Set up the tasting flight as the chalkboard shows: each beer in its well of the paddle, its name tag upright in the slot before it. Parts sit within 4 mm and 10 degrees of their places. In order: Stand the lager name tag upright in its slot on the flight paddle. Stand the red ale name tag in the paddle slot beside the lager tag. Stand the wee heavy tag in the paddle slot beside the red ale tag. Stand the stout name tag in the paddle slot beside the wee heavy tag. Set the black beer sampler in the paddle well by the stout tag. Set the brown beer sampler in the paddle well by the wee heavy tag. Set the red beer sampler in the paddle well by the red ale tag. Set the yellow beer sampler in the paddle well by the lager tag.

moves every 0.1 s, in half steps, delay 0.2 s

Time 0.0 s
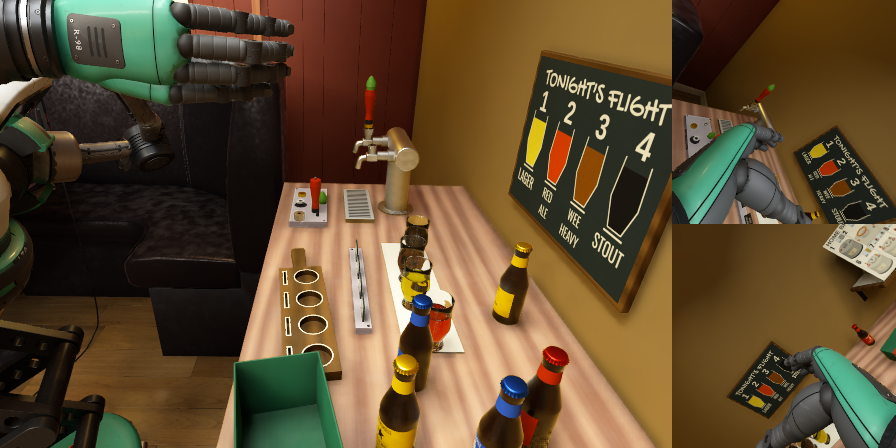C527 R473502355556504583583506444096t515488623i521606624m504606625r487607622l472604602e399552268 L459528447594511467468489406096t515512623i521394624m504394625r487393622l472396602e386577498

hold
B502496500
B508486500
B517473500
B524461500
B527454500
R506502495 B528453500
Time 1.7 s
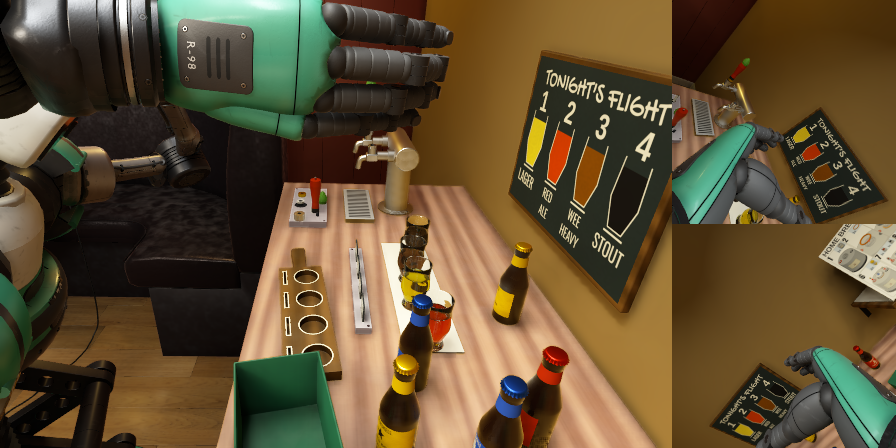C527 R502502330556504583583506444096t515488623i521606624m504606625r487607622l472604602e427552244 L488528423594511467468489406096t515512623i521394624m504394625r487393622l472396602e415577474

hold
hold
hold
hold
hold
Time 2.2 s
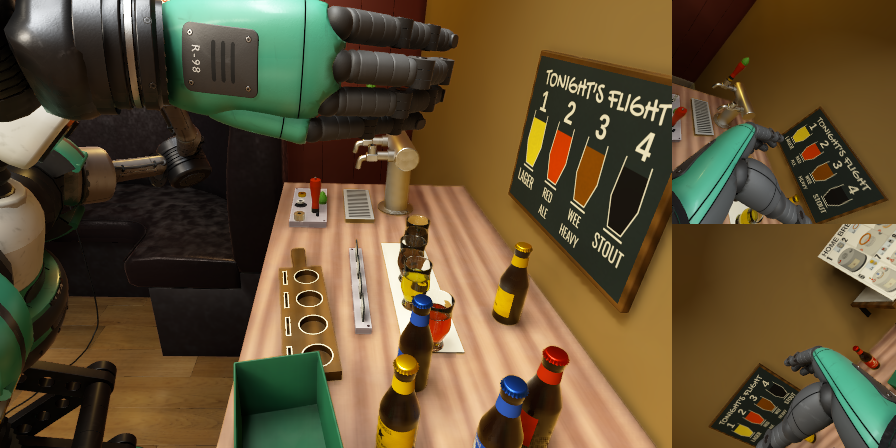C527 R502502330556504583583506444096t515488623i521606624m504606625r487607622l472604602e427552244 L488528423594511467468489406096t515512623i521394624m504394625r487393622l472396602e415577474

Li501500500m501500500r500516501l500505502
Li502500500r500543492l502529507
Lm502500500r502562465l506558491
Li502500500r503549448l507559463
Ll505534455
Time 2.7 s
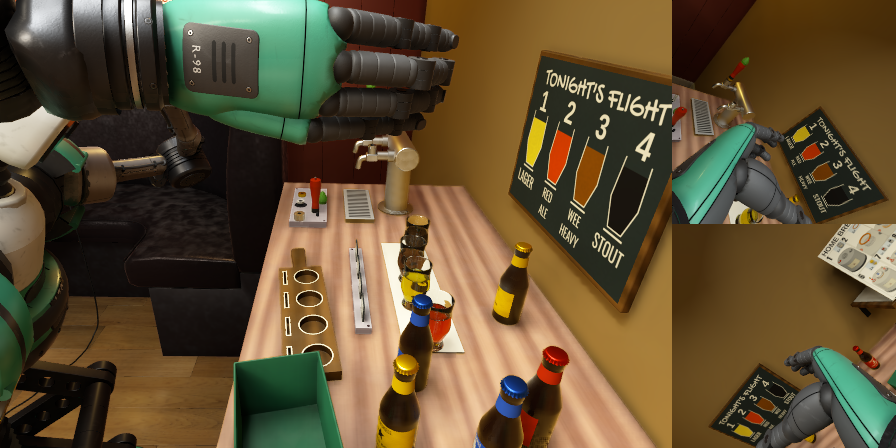C527 R502502330556504583583506444096t515488623i521606624m504606625r487607622l472604602e427552244 L488528422594511467468489406096t515512623i522395624m505394625r487424619l473414608e415577474

Lr501504479l501508466
Ll500500489
Lt500499500i500504501m500502500r500499495l500499495
L504508504501504501500t500493501i500510501m500507500
L508520509506508503500t500489501i500514501m500512500
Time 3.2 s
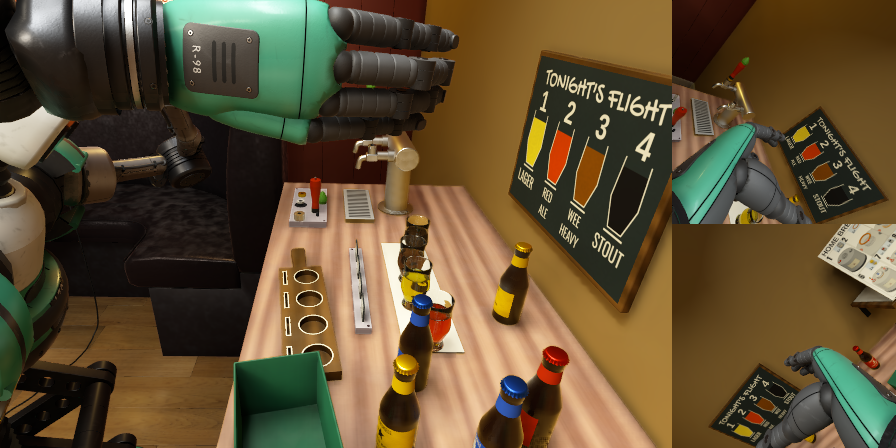C527 R502502330556504583583506444096t515488623i521606624m504606625r487607622l472604602e427552244 L488528422594511467468489406096t515512623i524395624m506394625r490460569l479462562e415577474

L513536518511512506500t500485501i500512500m500512500
L519548526517518509500t500487500i500511500m500512500
L521552529521524511500t500488500i500511500m500512500
L521552527521526511500t500487500i500511500m500512500e433514531
L522550524521526514500t500486500i500511500m500512500
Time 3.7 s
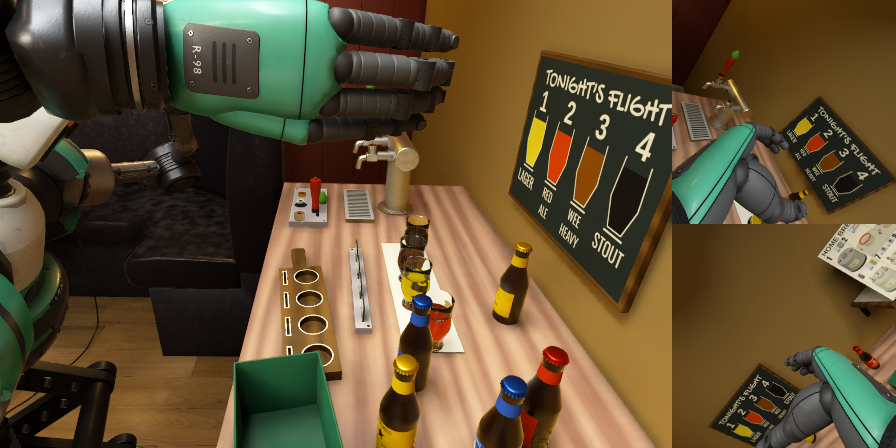C527 R502502330556504583583506444096t515488623i521606624m504606625r487607622l472604602e427552244 L491538426588520458458496410069t515495624i524413626m506410625r490460566l478461560e408582478

L520548522521526514500t500489500i500512500m500512500
L520544522522526512500t500490500i500513500m500512500
L517544522522526512500t500491500i500506500m500512500
L517542522521526514500t500491500i500506500m500505500
L517542519521526514500t500497500m500505500
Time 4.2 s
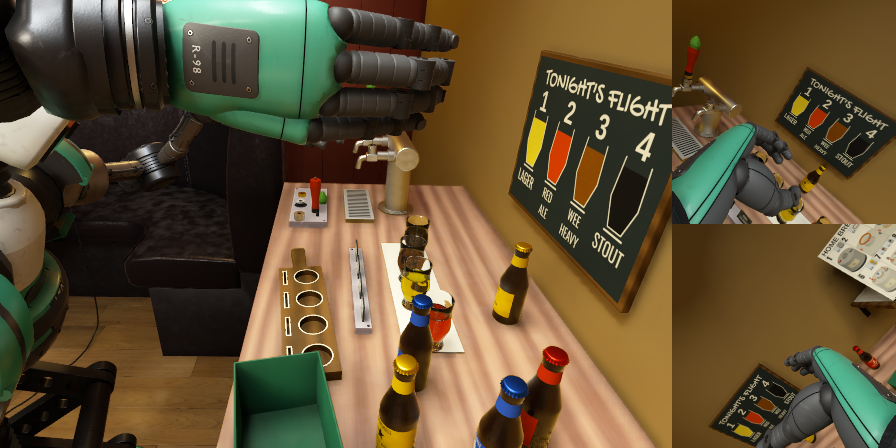C527 R502502330556504583583506444096t515488623i521606624m504606625r487607622l472604602e427552244 L497552432572540444436507423033t515478624i524432626m506429625r490460566l478461560e393585484

L519540518522526512500i500502500m500501500
L519540518522526512500t500497499i499503499m500504499l501500499
L517540519521526511500t500499500i500500499m500501500l501500500
L517540519521526511500t500498500i500501500m500501500
L518542516522526512500t500495499i500502499m500502499r500500498l500500499
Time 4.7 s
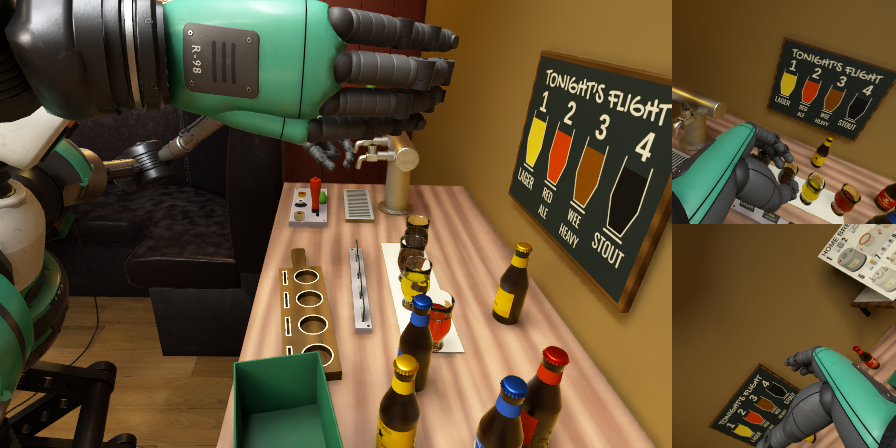C527 R502502330556504583583506444096t515488623i521606624m504606625r487607622l472604602e427552244 L501565438549561438417512446020t515471624i523437625m506436625r490460566l479461559e390584485

L519544515522526512500t500499500i500499500m501500500r500500501l500501500
L520544517522526512500i500499500m500499500r500500501e526494493
L519546518522526512500r500500501l500500501
L519546518522526512500
L519550518522526512500
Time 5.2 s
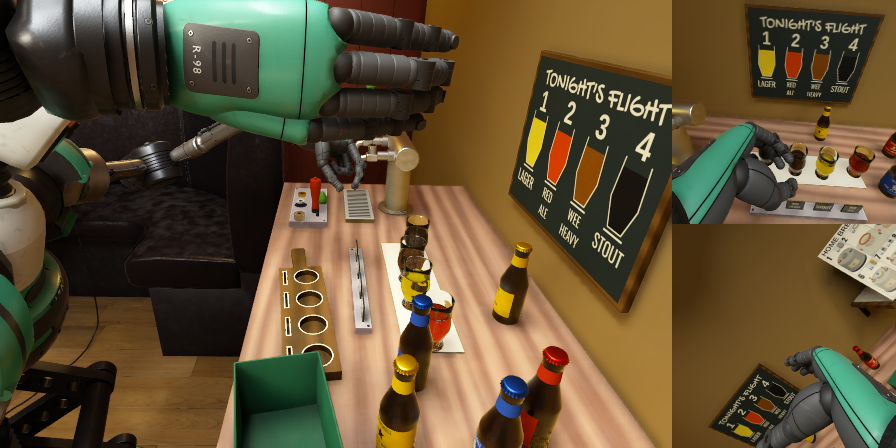C527 R502502330556504583583506444096t515488623i521606624m504606625r487607622l472604602e427552244 L505577442528576441406510468019t515470624i524436625m506436625r490460566l479461560e395583484

L519554518522526512500t500501500
L522560518522526512500
L522566518518522511500
L520572519515518508500
L513560515510510505500
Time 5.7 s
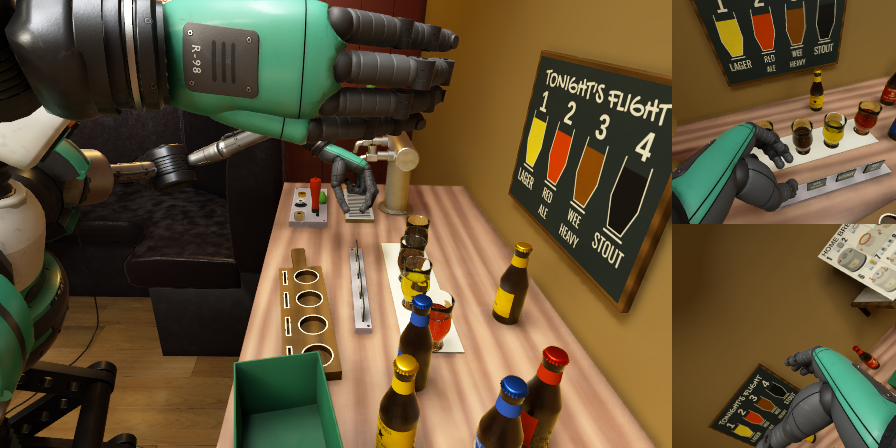C527 R502502330556504583583506444096t515488623i521606624m504606625r487607622l472604602e427552244 L510592448505588453400503493020t515471624i524436625m506435625r490460566l479461560e405583480

L507544507
L503524503
hold
hold
hold
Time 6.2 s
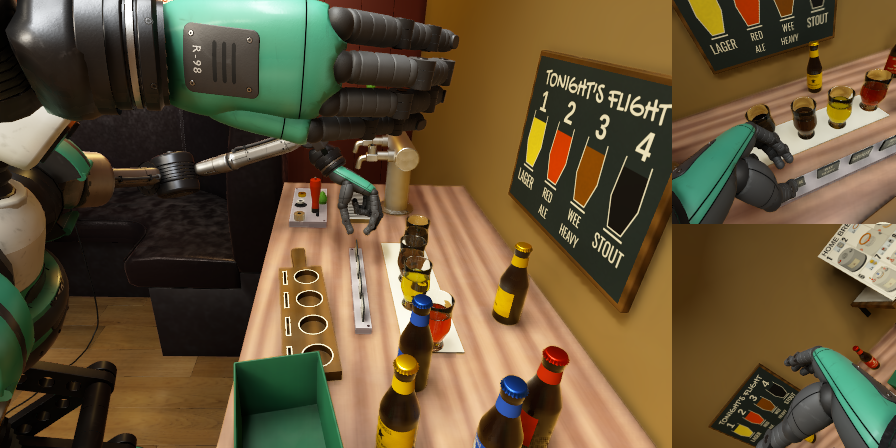C527 R502502330556504583583506444096t515488623i521606624m504606625r487607622l472604602e427552244 L513605450500591458400500500020t515471624i524436625m506435625r490460566l479461560e408586477

hold
L499512501
L499526501t500498500i500502500m500502500
L499540501t500496500i500504500m500505500
L500546500t500496500e490512501
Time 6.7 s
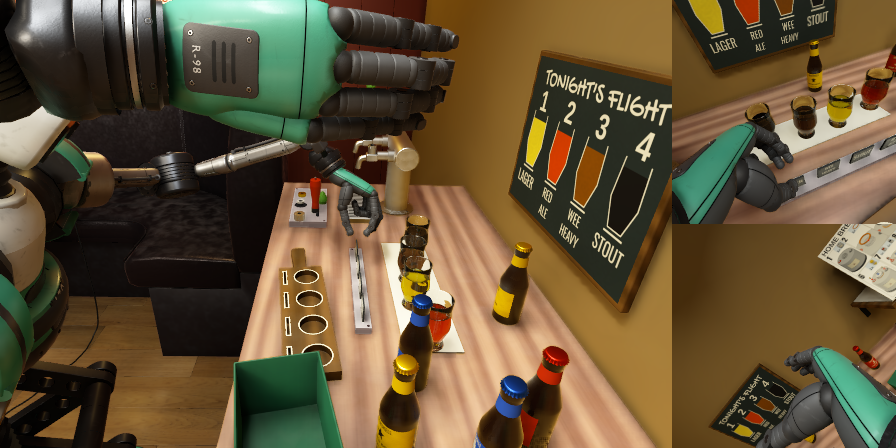C527 R502502330556504583583506444096t515488623i521606624m504606625r487607622l472604602e427552244 L512607450500591458400500499020t515471624i524436625m506435625r490460566l479461560e408587477

L500538500t500496500i500504500m500505500
L500522500t500496500i500504500m500505500
L500512500t500496500i500504500m500505500
Lt500496500i500504500m500505500
Lt500496500i500505500m500505500
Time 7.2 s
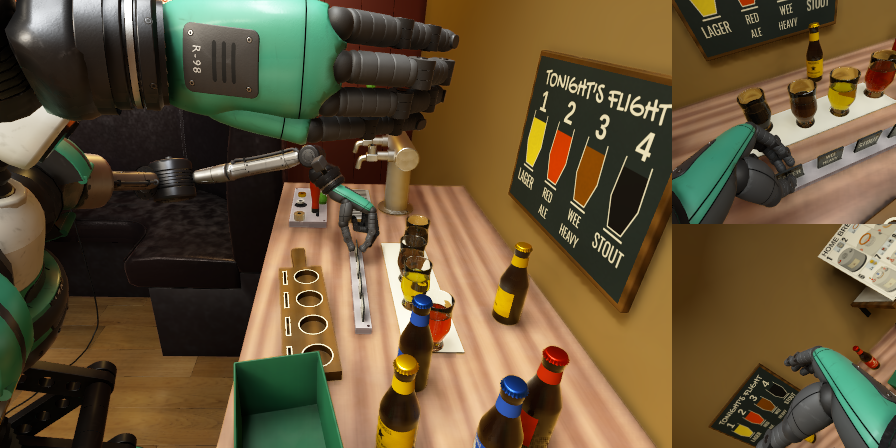C527 R502502330556504583583506444096t515488623i521606624m504606625r487607622l472604602e427552244 L512616450500591458400500499008t515465624i524442625m506443625r490460566l479461560e406590477

Lt500496500i500505500m500505500
Lt500498500i500505500m500501500
Lt500496499i499501500m500501499r500500499l500500499
L500494500t501494498i499501499m500502498r500500497l500500497
L500488500i499500499
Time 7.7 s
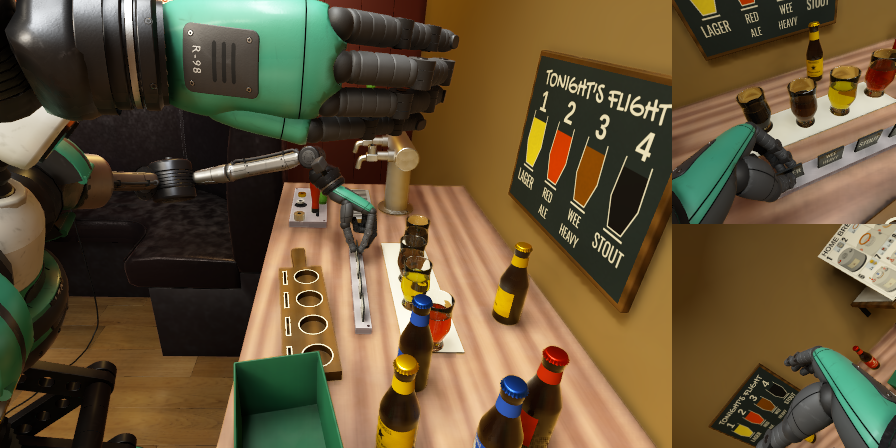C527 R502502330556504583583506444096t515488623i521606624m504606625r487607622l472604602e427552244 L513616450500591458400500499000t515463625i524447626m506447626r490460566l479461560e406590477

L497476500t501493498i500503499m500505499r500500497l501500497
L494462497501500501500i500504499r500500497l501499498
L478458485501496504500t500494498r500500497l501499498
L451464464504494507500
L427476450507492510500t500493498r500499498l500499498
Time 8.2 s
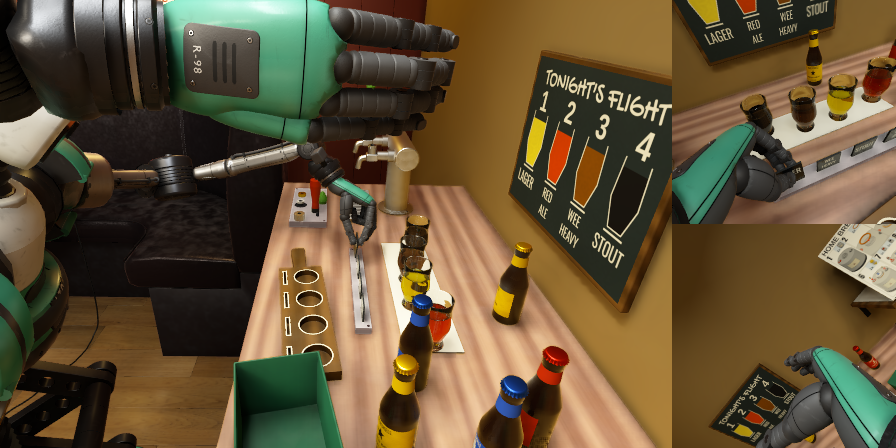C527 R502502330556504583583506444096t515488623i521606624m504606625r487607622l472604602e427552244 L512610450499591459400499499000t515461624i524447626m506448626r490460562l479460556e406588477

L419486444508490515500
L416496441508488515500e464486520
L416502441508488515500e467486517
L422508444506490513500e475492512
L432514451505492512500e481496509
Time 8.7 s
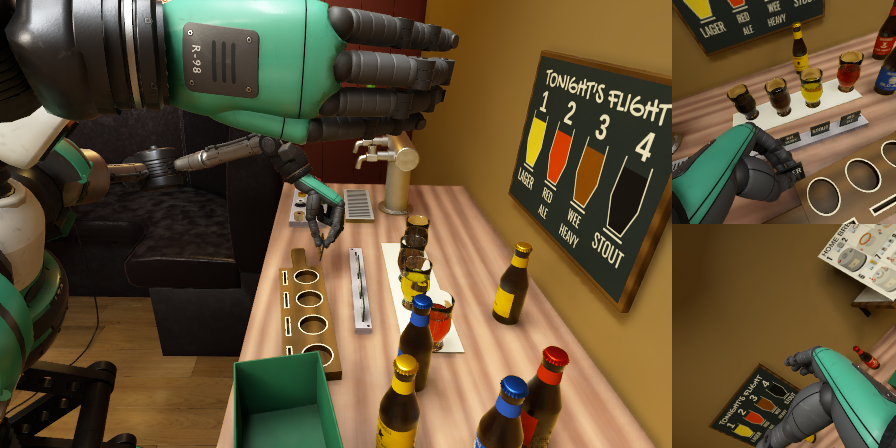C527 R502502330556504583583506444096t515488623i521606624m504606625r487607622l472604602e427552244 L491606436494593464401489489000t515462625i524447626m507448626r490459560l479459554e397586483

L449518465504496510500
L470516479503498506500
L485514489
hold
L500500500499500501500
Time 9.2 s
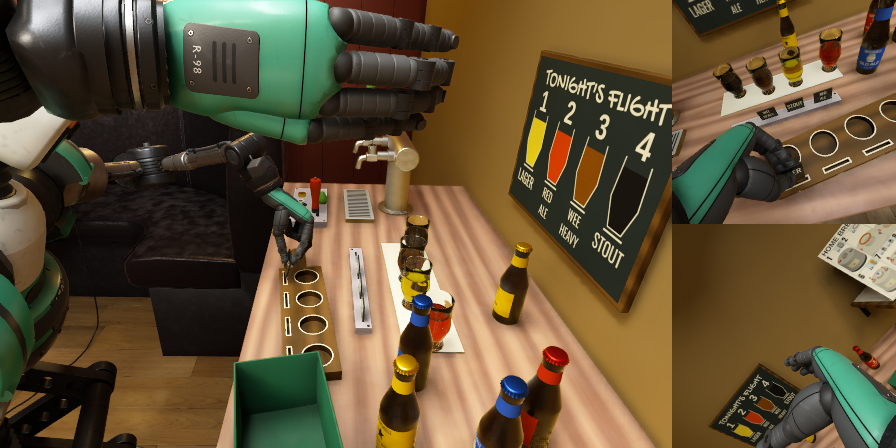C527 R502502330556504583583506444096t515488623i521606624m504606625r487607622l472604602e427552244 L477610427489594468403482483000t515462625i524447626m507448626r490459560l479459554e391585485

hold
hold
L500500500
hold
L500500500503506497500
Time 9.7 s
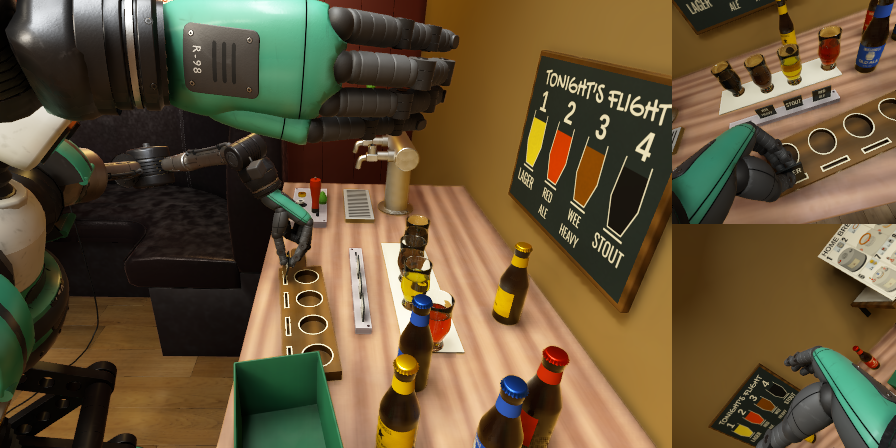C527 R502502330556504583583506444096t515488623i521606624m504606625r487607622l472604602e427552244 L477610426488594467403482483000t515462625i524447626m507448626r490459560l479459554e391585485

L499500499505510493500
L499502499505510493500
L500504500
L500506500501502499500
L500506500
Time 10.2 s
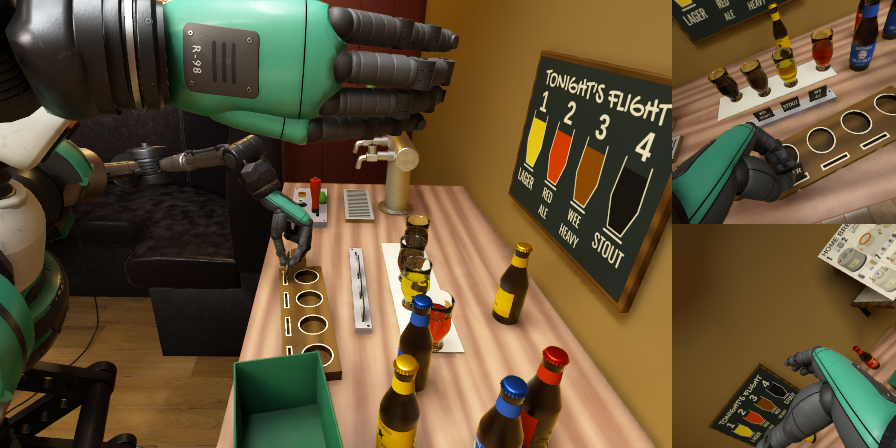C527 R502502330556504583583506444096t515488623i521606624m504606625r487607622l472604602e427552244 L477611426490595471402486488000t515462625i524447626m507448626r490459560l479459554e390585485

L500506497500500497500
L500504497500500494500
L496504498501500489500
L493504498502500482500
L492506500498500480500
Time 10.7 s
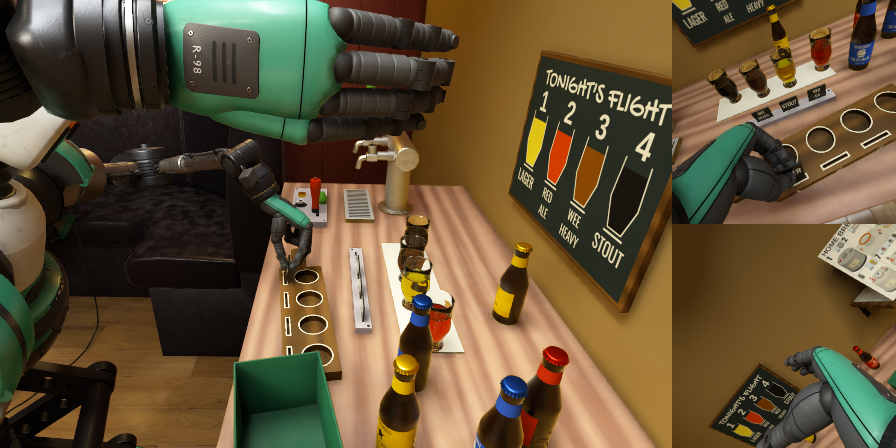C527 R502502330556504583583506444096t515488623i521606624m504606625r487607622l472604602e427552244 L477612426494596471401491489000t515462625i524447626m507448626r490459560l479459554e388586486

L490508501494500481500
L490510504491500484500
L491510505488500487500
L494508505488500487500
L497504503
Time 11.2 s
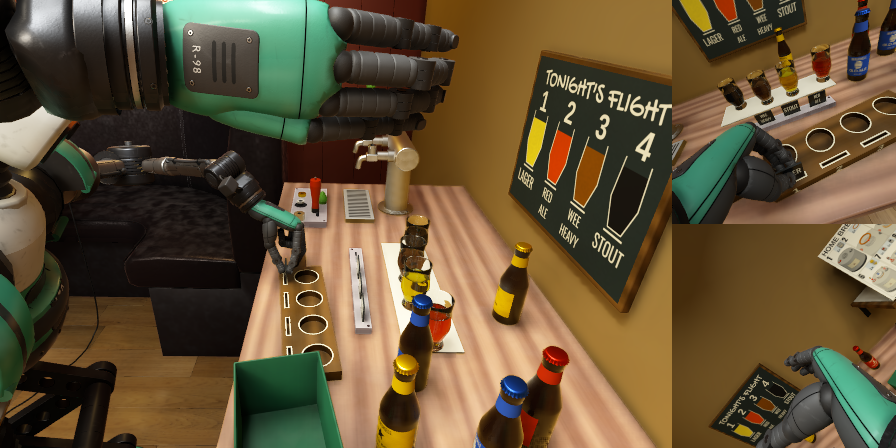C527 R502502330556504583583506444096t515488623i521606624m504606625r487607622l472604602e427552244 L476614426509594467401505489000t515462625i524447626m507448626r490459560l479459554e379585488

L499502501497500497500
hold
hold
Lt501495499i499502499m500503498
L500500500500498500500t500499500i500501500m500501500
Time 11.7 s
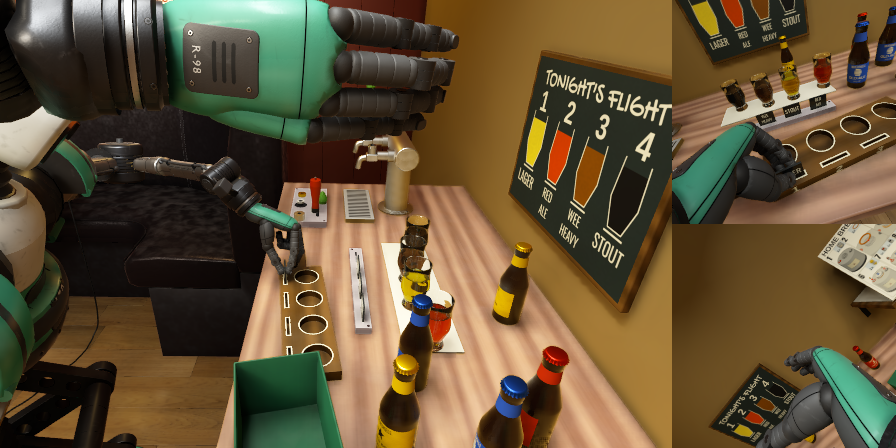C527 R502502330556504583583506444096t515488623i521606624m504606625r487607622l472604602e427552244 L475615427513592462401510488000t515462625i524447626m507448626r490459560l479459554e373584488

Lt500501500i500499500m500499500
L500500500t500501500i500498500m500498500
Lt500502500i500498500m500498500
Lt500502500i500497500m500497500
Lt500506500i500494500m500492500r500500501l500501501
